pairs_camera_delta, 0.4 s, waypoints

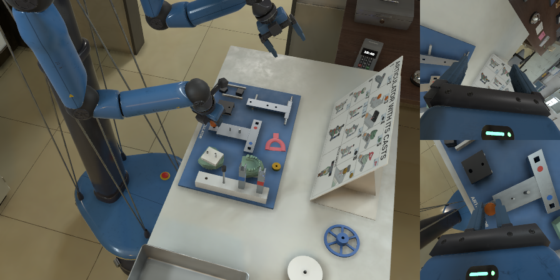R 15 -67 1453, 23 30 92, 84 41 -35, 26. L 258 -317 1458, 58 57 57, 81 -44 -38, 94. Base. Camera 1157, -2 -62 -78

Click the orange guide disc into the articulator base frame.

R: position x=+0 y=+1 z=+2 rotation rx=+0.1 ry=+0.1 rz=+0.0 grip=-9 | L: position x=+0 y=+0 z=+0 | base forward=+0 left=+0 turn_left=+0.0
